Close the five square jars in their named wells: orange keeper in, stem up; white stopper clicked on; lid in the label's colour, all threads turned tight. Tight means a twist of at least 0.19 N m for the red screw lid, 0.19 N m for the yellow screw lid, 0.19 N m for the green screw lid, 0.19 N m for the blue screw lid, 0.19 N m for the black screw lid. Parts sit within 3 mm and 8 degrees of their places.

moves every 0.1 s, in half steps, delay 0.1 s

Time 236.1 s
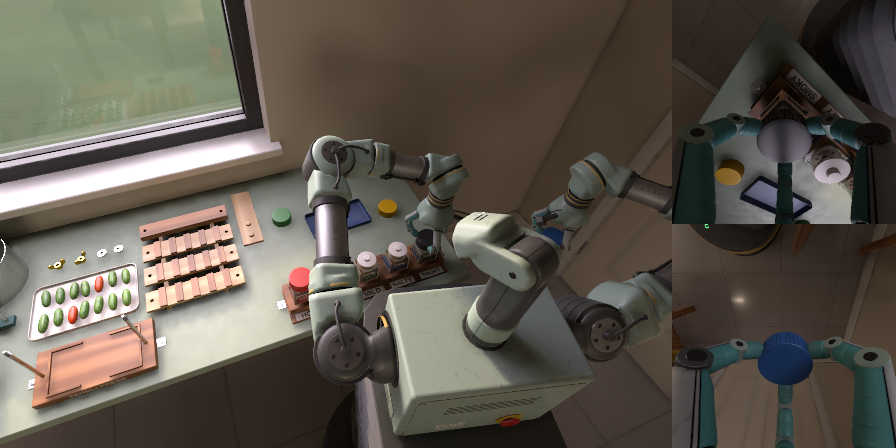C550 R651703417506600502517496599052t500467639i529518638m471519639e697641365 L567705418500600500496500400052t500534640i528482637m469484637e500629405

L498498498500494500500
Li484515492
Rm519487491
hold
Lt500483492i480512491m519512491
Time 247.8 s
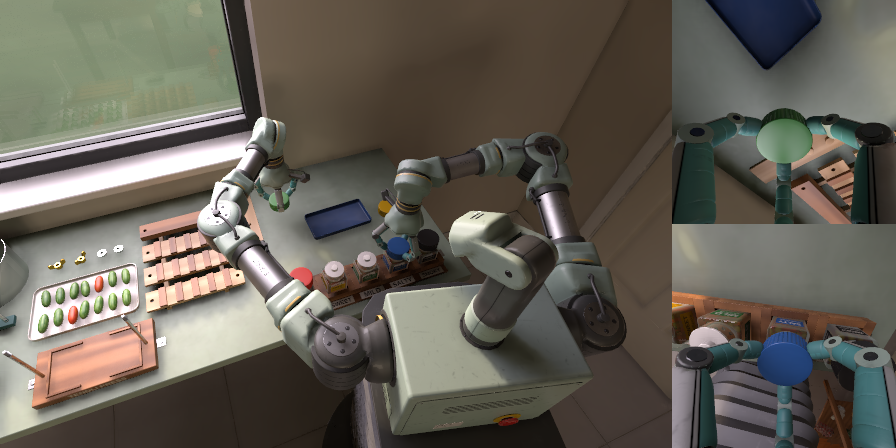C550 R546704410496600495597503475052t500467639i529518638m471518638e618638420 L463708456500600500523500403052t500534639i529483637m471483637e445657388

R502500498500642502500e508536506
R502500498500642500500i480487492m519489491
R502500498500642500500
R502498498500642500500
R504500498500642502500
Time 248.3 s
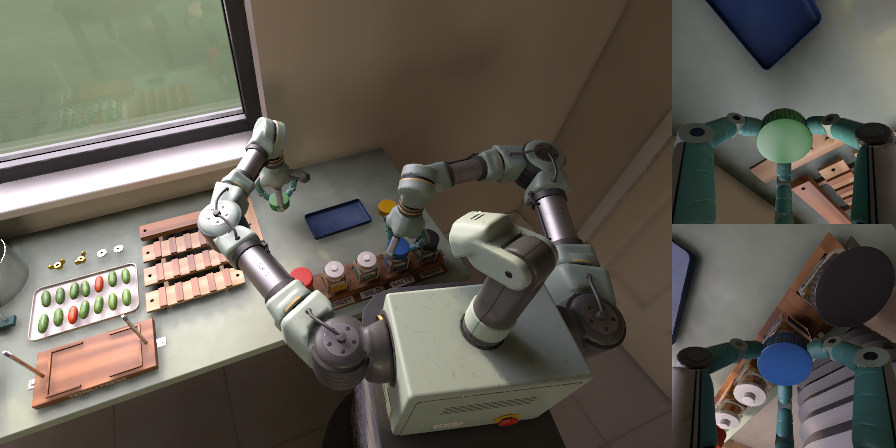C550 R546704410494600502524503403052t500467639i530518638m471518638e618644421 L463708456500600500523500403052t500534639i529483637m471483637e445657388

R504500498502642502500
R502500498502642500500 Lm518511493
R502500498502640500500
R502500498500640500500
R502500498500642500500
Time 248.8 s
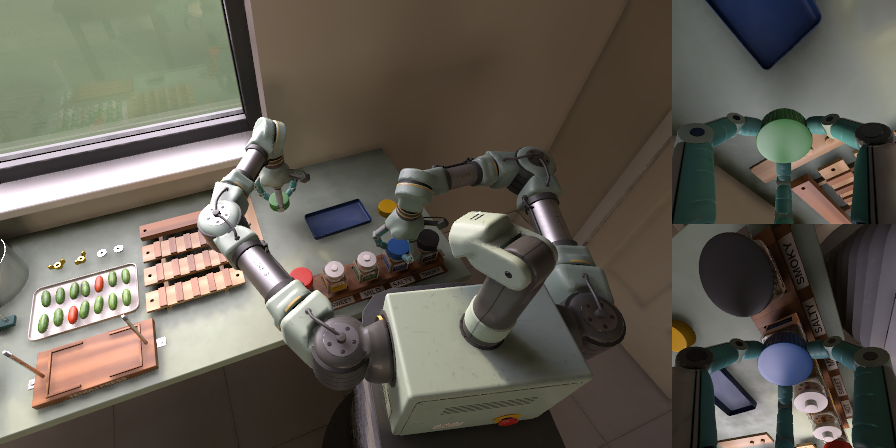C550 R546704410499600506427503432052t500467639i530518638m471518638e614650422 L463708456500600500523500403052t500534639i529483637m471483638e445657388

R502500498502634500500e478538501
R502500496502594500500
R502498496502550500500
R502498498
hold
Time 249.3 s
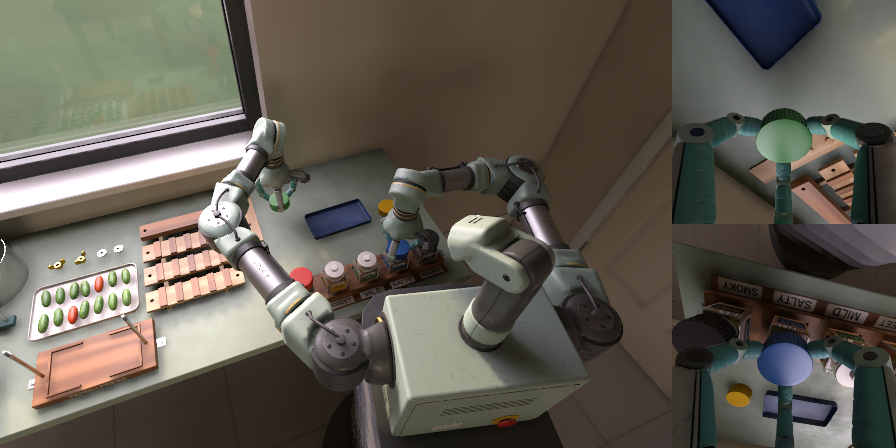C550 R546704410503600506400503499052t500467639i530518638m471518638e612655422 L463708456500600500523500403052t500534639i529483637m471482638e445657388

Ri479489491m518488491
Rt500513494i484491494m514491494
Rt500505499i494497499m505497499
R502496498500498500500t500499501i501500501m500500501
R502496498500490498500t500499502i502501503m499501503
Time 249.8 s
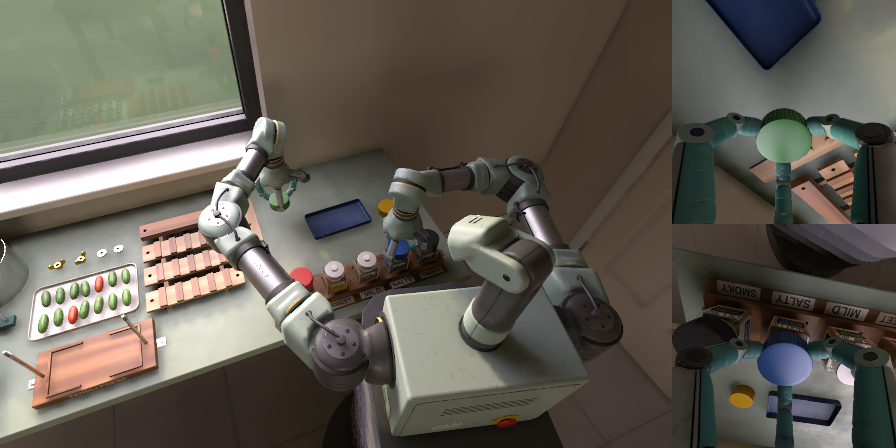C550 R546704410503600506400503499053t500466640i530518638m470518639e612655422 L463708456500600500523500403052t500534639i529483637m471482638e445657388

R502498498500476498500t500497504i503501505m498502505
R502498498498446496500t500497504i502501505
R502498498496418496500m499501503
R502496498496392496500t500498502i501500501m499500501
R502498498496376496500t500498500i502500500m498500500
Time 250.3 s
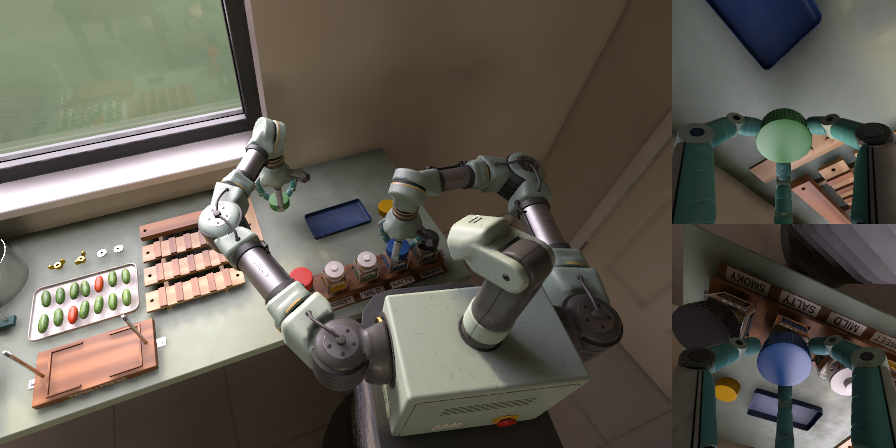C550 R546704410503600505407505464061t500462645i533520644m467520644e612651422 L463708456500600500523500403052t500534639i529483637m471482638e445657388

R502496498494368494500t500498500m497500500
R502498498494364494500t500498499i502501500
R502496498494364496500
R502498498496364496500t500499499 Li483513493m518513492
R502498498496364496500
